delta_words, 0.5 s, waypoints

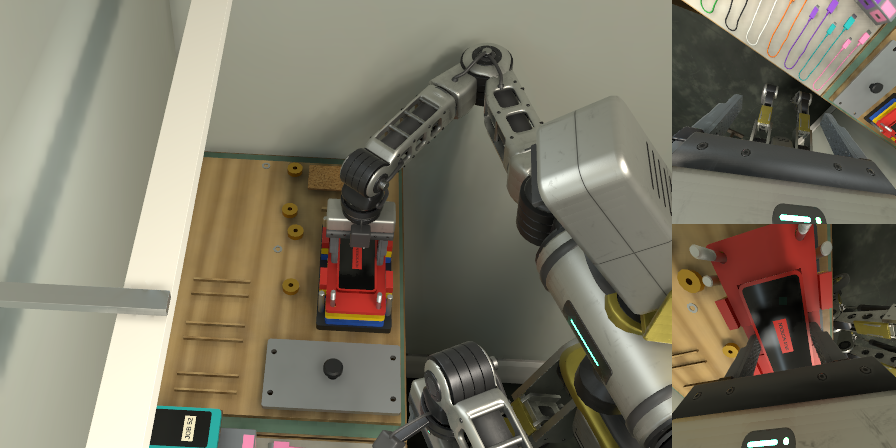R 85 1210 953, 0 100 0, 100 0 -3, 67. L 164 1028 487, 0 100 0, -31 0 95, 110. Base. Camera 2103, 3 76 65, 100 -4 0

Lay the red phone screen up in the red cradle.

R up 8 tipaway 0 close 10 L right 0 B500500500
